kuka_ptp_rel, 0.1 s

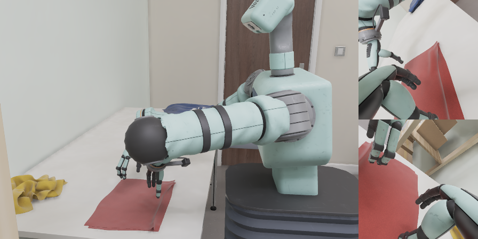R joints 44 37 -34 99 83 -82 9, 512 -98 881, 4 0 -100, 49 87 2, 59, tips 13 3 104, 18 75 105, 3 75 105. L joints 84 49 -94 119 58 -44 55, 403 15 880, 4 0 -100, -44 90 -2, 59, tips 13 -3 104, 18 -75 105, 3 -75 105. Torso joints 254. Base. Camera 203 960 1359, 12 -96 -25, -99 -13 0

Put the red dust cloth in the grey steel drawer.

R: PTP_REL {A1 2.32, A2 -1.63, A3 -0.66, A4 -4.37, A5 3.49, A6 -0.76, A7 -5.06}
R: GRIP(59.2)
L: PTP_REL {A1 2.48, A2 -1.66, A3 -2.32, A4 -2.58, A5 4.99, A6 4.26, A7 -7.57}
L: GRIP(58.8)
